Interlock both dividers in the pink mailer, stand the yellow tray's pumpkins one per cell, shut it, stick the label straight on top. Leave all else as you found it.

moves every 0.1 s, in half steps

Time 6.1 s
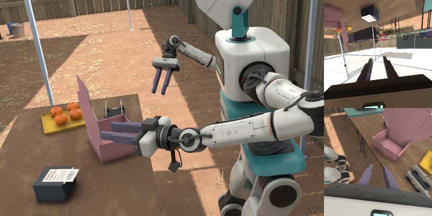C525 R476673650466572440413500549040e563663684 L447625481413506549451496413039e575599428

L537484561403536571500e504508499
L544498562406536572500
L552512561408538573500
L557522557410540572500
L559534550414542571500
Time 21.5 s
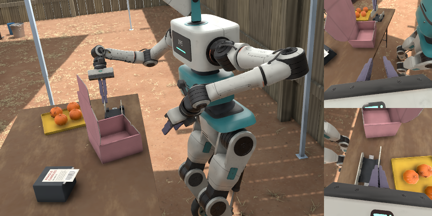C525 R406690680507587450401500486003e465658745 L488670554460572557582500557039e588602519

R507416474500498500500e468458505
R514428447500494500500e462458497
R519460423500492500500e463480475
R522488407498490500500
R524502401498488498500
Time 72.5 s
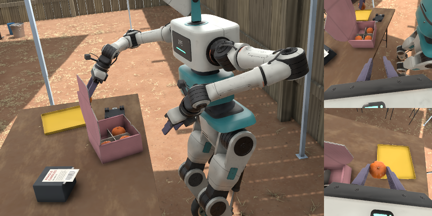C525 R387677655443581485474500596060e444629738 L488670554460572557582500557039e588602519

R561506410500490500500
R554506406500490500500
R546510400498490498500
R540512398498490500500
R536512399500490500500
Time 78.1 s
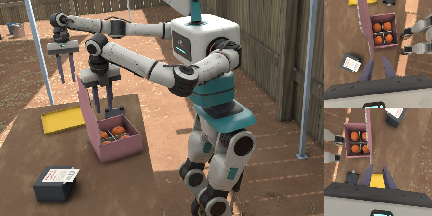C525 R382643629502598481404497472035e433602690 L428645556491597520590499543034e501608526

R542528506510470496500 L446514512486504497500e450478548
R528516503506482498500 L472512507
L490506502498500500500
R502500500
R500500500500500498500
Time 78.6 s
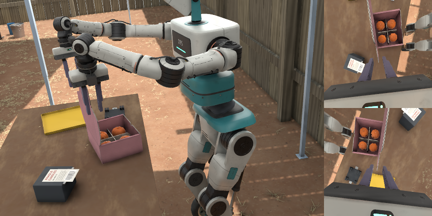C525 R388646630506599486409500459035e432604691 L421647558494599514591500542034e494605533

hold
R500500500
R500502500 L500502500
R502516498 L500516502
R504532496 L498532504
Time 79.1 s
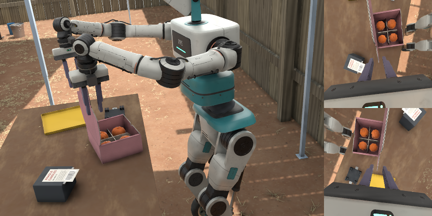C525 R388648629507599486409500459035e432605691 L421648558494599514591500542034e494606533

R502540496 L498540506
R502540494 L498542506
R504540494 L496540506
R504536494 L498536504
R502522498 L498520504
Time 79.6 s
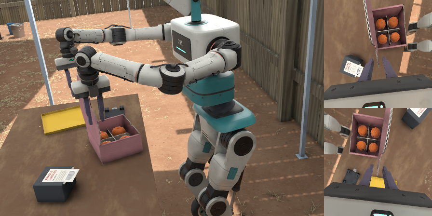C525 R389659628507599486409500459035e432611693 L420659560494599514591500542034e495611532

hold
R500500500 L500500500
R500500500500500500465 L500500500500500500466
hold
hold
hold
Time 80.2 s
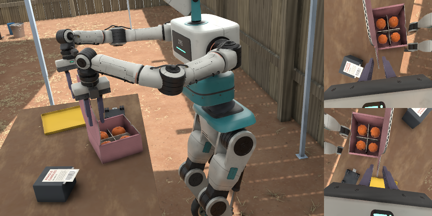C525 R389659628507599486409500459035e432611693 L420660560494599514591500542022e495612532

hold
hold
hold
hold
hold
hold
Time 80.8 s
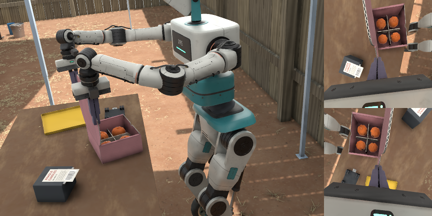C525 R389659628507599486409500459002e432611693 L420660560494599514591500542001e495612532

R506500502500514500500 L508500504500486500505
R514500505498530502505 L512500508500472502500
R518500505498536502500 L516500509500466504500
R518500505498536502500 L516500511500464502500
R518500503498538502500 L515502513500462502500
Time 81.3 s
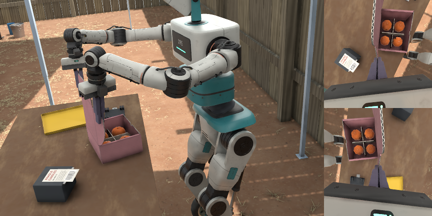C525 R393660629500599483401497485002e432614701 L423660562487599511576503565002e499613528

R520500503498538502500 L515502513500462504500
R520502501496538502500 L515502515500462504500
R520502501496538502500 L515502515500462504500
R522502499496538502500 L515502515500462506500
R522502499494538504500 L513504518500464506500
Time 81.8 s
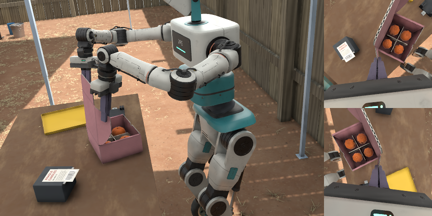C525 R399660630489598481402493521002e432616708 L428660566479598504548507587002e503614525

R522502499494536504500 L513504518502464506500
R522504497494536502500 L513504518502462508500
R520504495492536502500 L511504518502462508500
R520504495492538504500 L511504518502464508500
R520504495492538504500 L509504518502464508500
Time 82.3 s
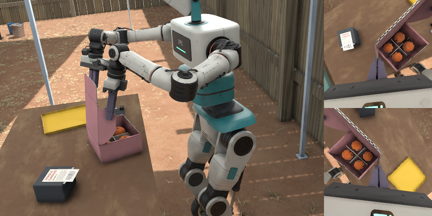C525 R404661629478596481416492554002e433618712 L431661571471596496515508599002e504615524

R518504493492536502500 L507504520502464508500
R518504493490536502500 L507504520504464508500
R518504491490536502500 L505506520504464510500
R518506491490536504500 L505506518504464510500
R518506491488536504500 L505506518504464512500
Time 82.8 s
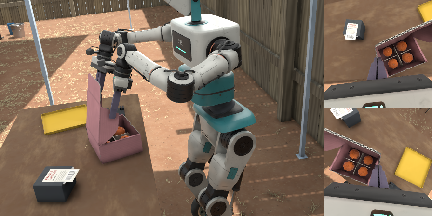C525 R409663627468593482440495580002e433620712 L432663576465593488480505598002e501616526

R518508491488534504500 L505508518504464512500
R518508493486534507500 L507510518503466514500
R520516497485528515500 L511516518499474520500
R524522503483520521500 L519522517495480526500
R526528509483510527500 L523528515491490530500
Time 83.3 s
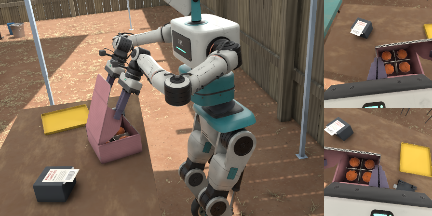C525 R415667626450584478461501592002e434625713 L436667580451584477456499590002e499620528

R524530511487502531500 L526530511487498531500e502518502
R523530513489498528500 L526530509485502529500e496508506
R520528511491498524500 L522528509487502525500e490498506
R512518508495500514500 L514518505494500512500
L506506502500500502500
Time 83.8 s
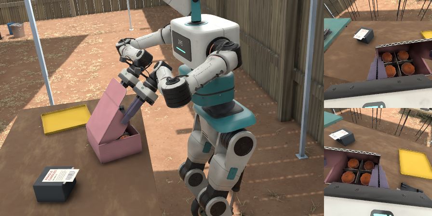C525 R420673629432567470460501592002e437634718 L441673582433567469457499590002e498623529

hold
hold
L500500500500500500500
hold
hold
hold
L502498500500500500520
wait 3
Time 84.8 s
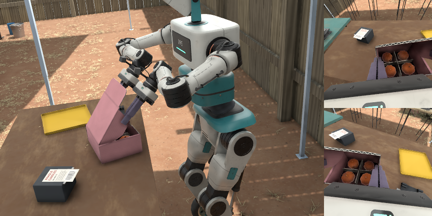C525 R420673629433568470460501591002e437634718 L441673582433568469458500591010e498623529

L500500502
R502500500
L500498500
L510486504504504492500
L522470507507510482500
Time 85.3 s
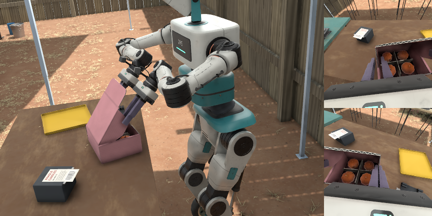C525 R420673629433568470460501592002e437634718 L442672583434569471459499591022e499622529

L530460503507518478500
L530458495505526480500
L521464481503532486500
L513474467504534490500
L509480462508534492500
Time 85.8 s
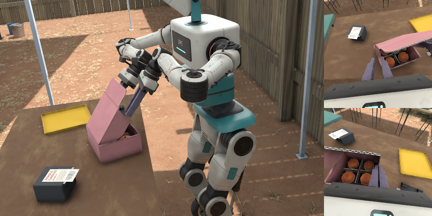C525 R420673629433568470460501592002e437634718 L448662580442580490482500598022e515614517

L509482464516530489510
L507486476524518489500
L504488488532504487500
L502492496533496485500
L502494500534492487500
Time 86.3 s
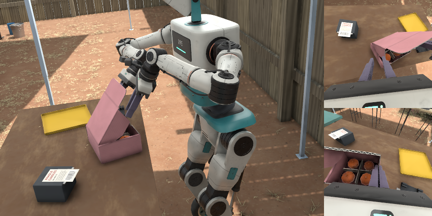C525 R420673629433568470460501592002e437634718 L449658574451585517494478597032e535614510

L502494500534490487500
L504492500533490485500
L502492500533490485500
L502492502534490487500
L502492502534490487500
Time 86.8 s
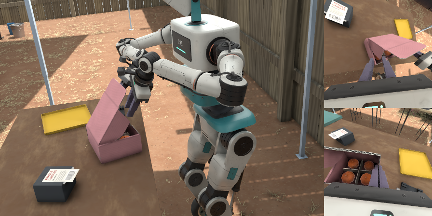C525 R420673629433568470460501592002e437634718 L450656574459582540480450584032e540616509

L502490500534492487500
L502492500533492485500
L500490502533490485500e514502497
L500490504534490487500
L500490504534492487500
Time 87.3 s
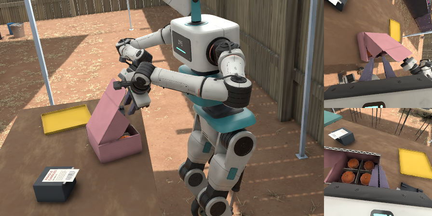C525 R420673629433568470460501592002e436634718 L450654575465571561466430562032e544617509

L500490506534492487500
L500490506533490485500
L502490506533490485500
L502492508534492487500
L500492510534492487500
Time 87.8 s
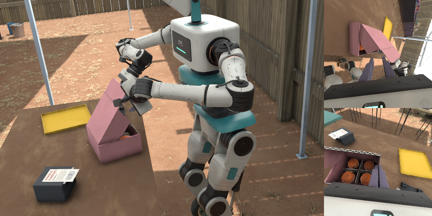C525 R420673629433568470460501592002e436634718 L451651576468553579451420534032e546621509

L498490510533490485500
L500490510533490485500
L500490508534490487500
L498490508534490487500
L498490508536492487500
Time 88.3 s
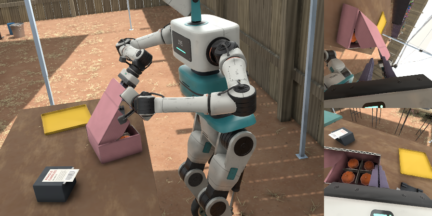C525 R420673629433568470460501592002e436634718 L450648579466530589438421503032e548625509

L500492508536492487500
L498492508534490487500
L498490508533490485500
L496490510533492485500
L491492522526494489500
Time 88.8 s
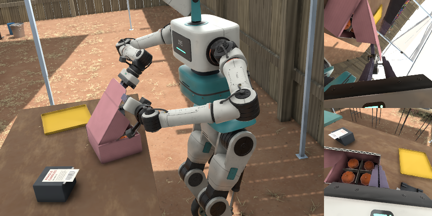C525 R420673629433568470460501592002e436634718 L450646581460505592429435473032e550629510

L483494539516496495500
L480498545506498498500
L482500543
L487500529
hold
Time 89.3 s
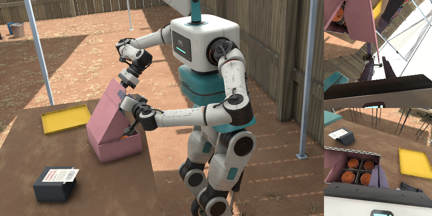C525 R420673629433568470460501592002e436634718 L445645591459500591428439468032e545633511

hold
L500500498500500500468
hold
hold
hold
hold
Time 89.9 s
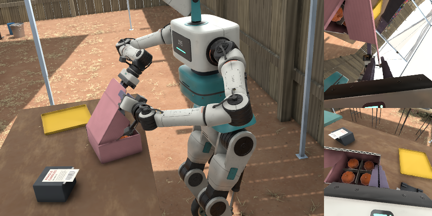C525 R420673629433568470460501592002e436634718 L445645591459500591428439468011e545633511

hold
hold
hold
R500500500500500498520
hold
hold
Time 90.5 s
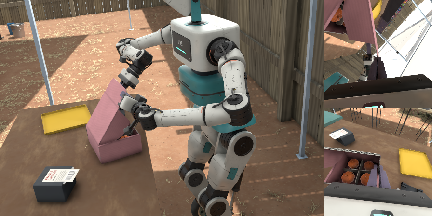C525 R420673629433568470460501592019e437634718 L445645591459500591428438468001e545633511

hold
hold
hold
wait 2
R512482508506494492500
R523464515509486484500
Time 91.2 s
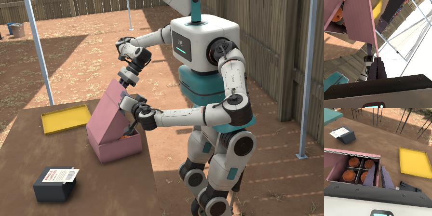C525 R421670630437572470457501590022e436632719 L445645591459500591428438468001e545633511

R521456523511478482500
R511458530511474484500 L504502502500500502500
R493466534510468488500 L512510506494500512500
R479478537506464492500 L520520509491500524500
R477484535504462494500 L524526511487500531500
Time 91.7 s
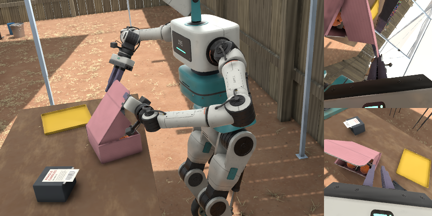C525 R421662639456581461433500575022e441623736 L448648593459500591437428471001e547634511

R481484525504462496500 L524526511485500533500
R486486511504462498500 L520526509485500533500
R494490498506462498500 L518528509485500533500
R500494490506462496500 L516526507485500535500
R503494482506462496500 L514526505485500535500e508508504
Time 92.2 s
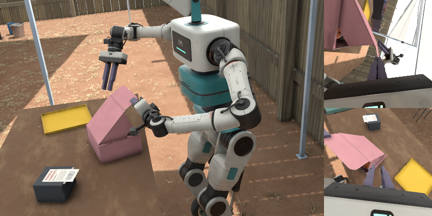C525 R419659639475584452411500546022e446620744 L454655595458500591462409483001e551637512

R507496480506462496500 L512526506485500535500
R509496480506462496500 L512526506485500535500
R507496480506464498500 L510526504485500535500
R507496480506464498500 L508526504485500535500
R509498478506462496500 L506524502485502535500
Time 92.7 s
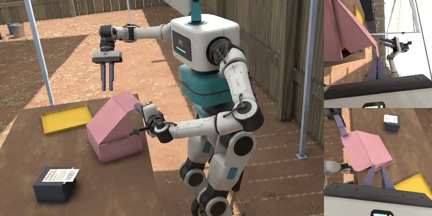C525 R421657634496587452401502513022e442620737 L456662596458500591492400497001e553640513

R513498473506462496540 L504524502485502535500
R517502465506464496540 L504524502485502533500
R520504457506464496540 L504524502485502533500
R528510445506462498540e475496433 L500520500485502535500
R536514437504464498526 L498518498485502535500
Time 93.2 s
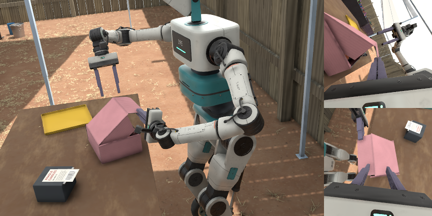C525 R427659622515590458403506477062e435620722 L457668597458500591523403511001e554645515

R539518432504468498500 L498518498485502535500
R538522437504472496500 L496518498485500533500
R528524451502480498500 L496516498485500533500
R517526469502490500500 L492514496485500535500
R511526480500496500500 L492514496485500535500e492512506
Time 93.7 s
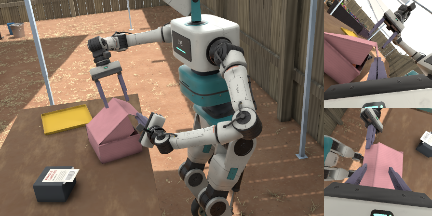C525 R435665609525590465409509459082e432622704 L455673596459500591552418524001e553650518

R509528484 L492512496485500535500
R510532488500500500500 L490512496485500535500
R510530490 L490512496485500535500
R506518492 L490510496485500533500
L492508496487500529500
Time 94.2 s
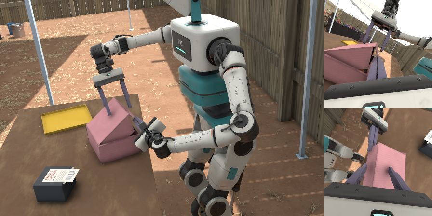C525 R436671606525590465409509459082e432625702 L453676595458500591573440534001e552654520

L498502500496500510500
L506496504506500490500
L510492506511500478500
L510490506511500476500
L510490504511500478500
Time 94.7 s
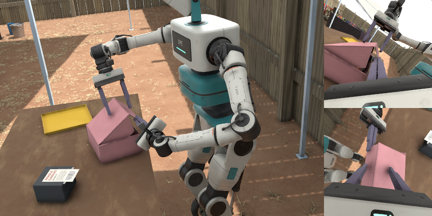C525 R436671606525590465409509459082e432625702 L454675595458500591564429530001e553653519

L508492504509502480500
L506496502506502490500
hold
L502500500500502500500
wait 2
L500500500500502502520
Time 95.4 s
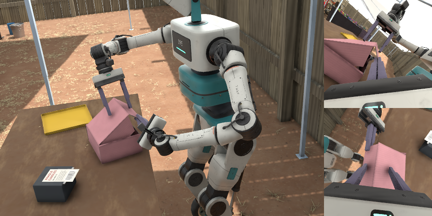C525 R437671606525590465409509459082e432625702 L455674596458500591558423527001e553651518

hold
hold
hold
hold
L500500500500500500500
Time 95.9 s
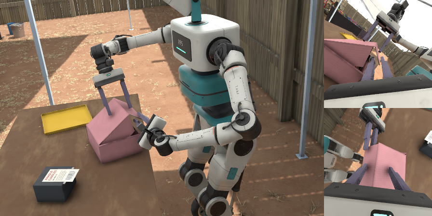C525 R437671606525590465409509459083e432625702 L455674596459500591559424526021e553652518

R498502500
hold
hold
L509500480
L518500459
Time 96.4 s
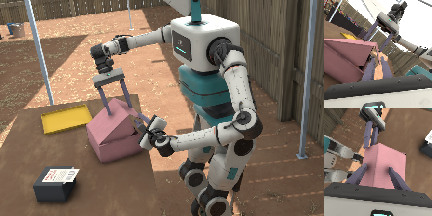C525 R437671606525590465409510459083e432625702 L457674593458500591559424527021e554651518

L520500447498500500500
L512502444494500502500
L486504448482500507500
L458506460472502509500
L445508468466502509500
